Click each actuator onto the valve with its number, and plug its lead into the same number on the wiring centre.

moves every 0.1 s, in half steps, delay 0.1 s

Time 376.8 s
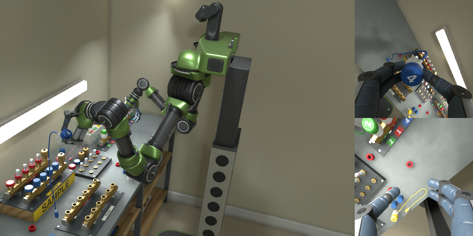C525 R451732711500600500582500557050t500466646i512533646m488533647e535719693 L417652506438577516453447571028t500521643i512477646m488476646e484691523

hold
hold
hold
hold
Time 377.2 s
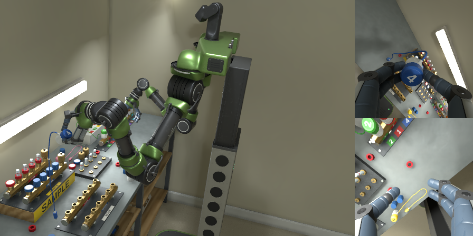C525 R451732711500600500582500557050t500466646i512533646m488533647e535719693 L417652506438577516453447571028t500521643i512477646m488476646e484691523

hold
hold
hold
hold
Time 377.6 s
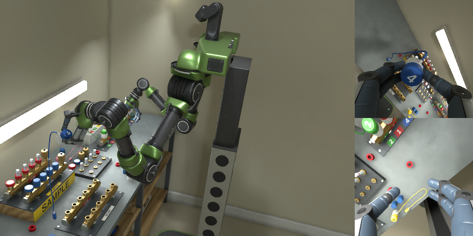C525 R451732711500600500582500557050t500466646i512533646m488533647e535719693 L417652506438577516453447571028t500521643i512477646m488476646e484691523

hold
hold
hold
hold
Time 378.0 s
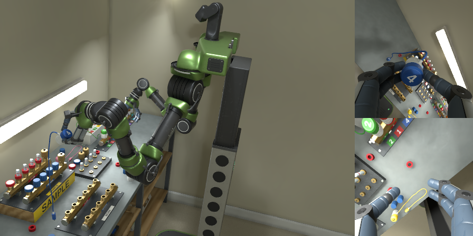C525 R451732711500600500582500557050t500466646i512533646m488533647e535719693 L417652506438577516453447571028t500521643i512477646m488476646e484691523

hold
Lt500468485i500531485m500532484
hold
hold
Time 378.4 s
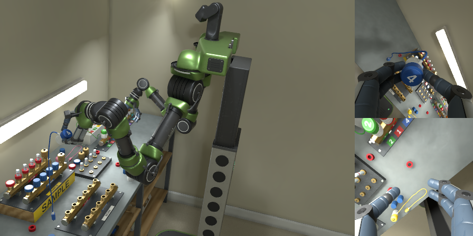C525 R451732711500600500582500557050t500466646i512533646m488533647e535719693 L417652506438577516453447571028t500522644i512477646m488477646e484691523

B500499500
B500494500
B500485500
Lt500466483i500529487m500530485 B500474500
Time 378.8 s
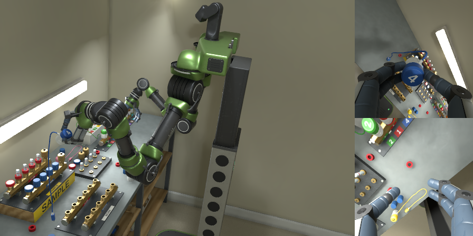C525 R452732712500600500582499557050t500466646i512533646m488533647e535719693 L417652507438577516453447571028t500523644i512478646m488478645e484691523

B500464500
L507492514498500502500 B500455500
B500447501
B500440501
